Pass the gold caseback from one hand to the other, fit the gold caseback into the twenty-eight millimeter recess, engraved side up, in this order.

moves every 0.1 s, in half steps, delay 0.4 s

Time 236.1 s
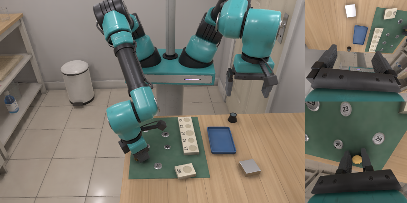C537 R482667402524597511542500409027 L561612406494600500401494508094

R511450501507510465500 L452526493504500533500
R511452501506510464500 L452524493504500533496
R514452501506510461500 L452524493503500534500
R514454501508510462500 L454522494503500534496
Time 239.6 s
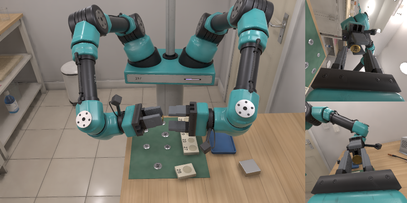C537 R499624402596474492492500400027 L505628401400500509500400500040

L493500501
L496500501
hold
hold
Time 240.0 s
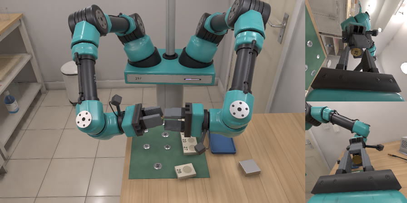C537 R499624402596474492492500400027 L502629402401500510500400500035

hold
L502500499502500499490
hold
hold
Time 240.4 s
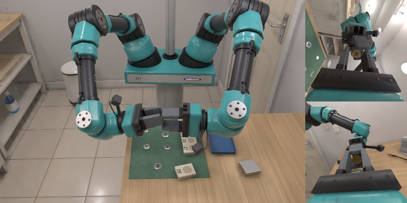C537 R499624402596474492492500400027 L501629402401500510500400500035

hold
L500500500500500500496
hold
hold
R500500500500500500510
R500500500500500500509
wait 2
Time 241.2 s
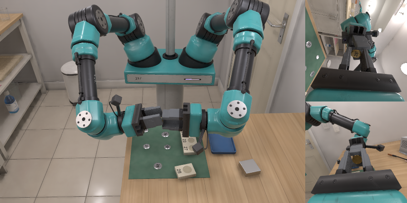C537 R499624402596474492492500400027 L501629402401501510499400500027

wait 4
R496500501 L504500499497500497500
R484500503 L514502498498500491500
R474498503 L522504495499500483500
R471498503500500500503 L522508492497500471500
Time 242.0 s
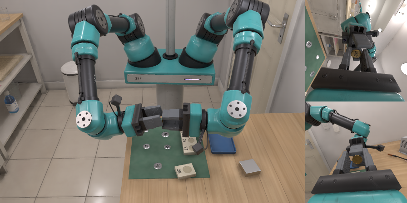C537 R499624402596474492492500400036 L501629402401501510499400500027

R471500503500500500506 L521512491496500464500
R471500503 L521514488496500461500
R473498502500500500504 L521514485496500461500
R473496502 L517516486496500461500
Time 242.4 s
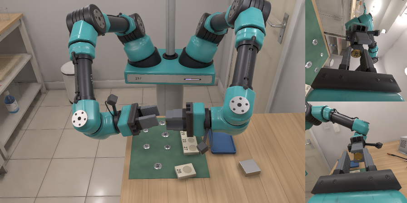C537 R495624402596474492492500400039 L505630400401514510487401501027

R473496502500500500504 L516518484496498461500
R473496502 L516518482496498461500
R474496503 L515518480496500461500
R474496503 L513522481495500460500
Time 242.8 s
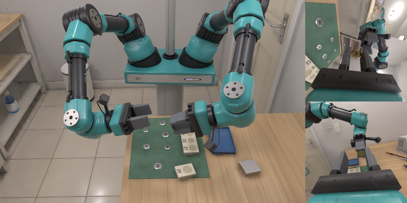C537 R489624403596474492491500400046 L509633398409541510459409504027

R476496502 L513524481496500461500
R476494502 L510524481496500461500
R476494502 L510528481496500461500
R476494502 L509528482496500461500
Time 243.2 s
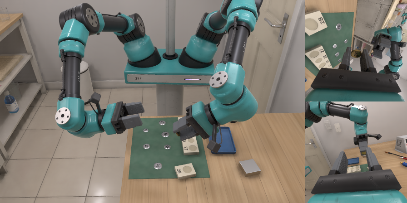C537 R483623404596474492491500400050 L513637394425565508435424506027

R478494502 L509530482495500463500
R477492504 L507530484495500463500
R476492502 L507532484496500461500
R477490501 L508534485496500461500
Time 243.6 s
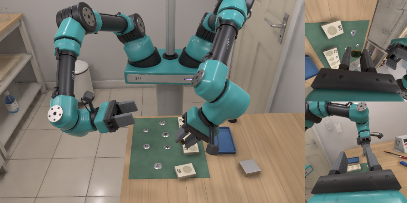C537 R478622404596474492491500400050 L515643389446584506416446507027

R478490502 L507536489496500461500
R481490503 L508538491495498460500
R481492503 L505536493496500464500
R483492501 L503532495497500471500
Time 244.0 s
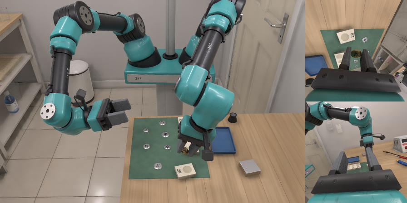C537 R473620405596474492491500400050 L517649386471596503405471509027

R487494500 L503528497497500481500
R490494501 L500524500
R493496501 L500514500502500499500
L500508500
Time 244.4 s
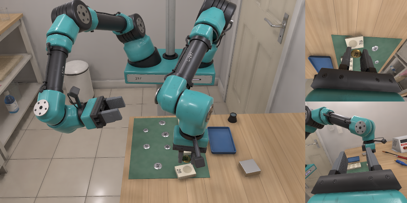C537 R469618405596474492491500400050 L519656384496600500400496509027

hold
hold
hold
hold
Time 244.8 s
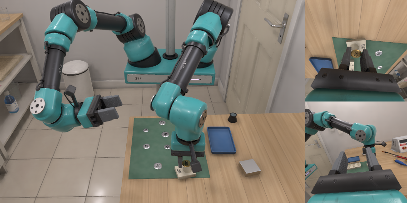C537 R467617405596474492491500400050 L519660384500600500400500509027

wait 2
L501504502
L504510505
L504518505
L504522505
L504526505
L503524503
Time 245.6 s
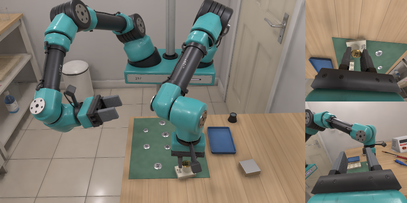C537 R467617405596474492491500400050 L519661384500600500400500509027

L500520500
L500514500
hold
L500504500
